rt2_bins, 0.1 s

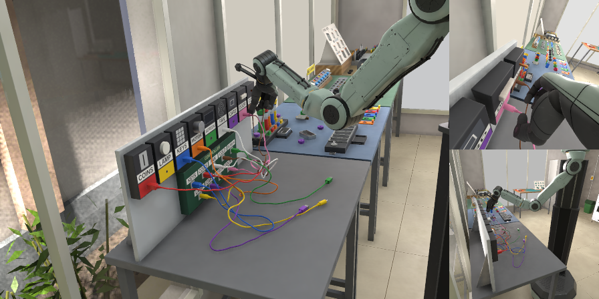R 259 -707 1076, 30 -21 -93, -72 -69 -8, 15, tips 22 32 128, 23 80 130, 8 52 90, -13 49 79. Base. Camera 825 767 1550, -26 -89 -36, -95 31 -8

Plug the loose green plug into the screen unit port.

0 116 140 129 127 131 118 220 128 128 128 128 128 128 128 128 128 128 128 128 128 128 128
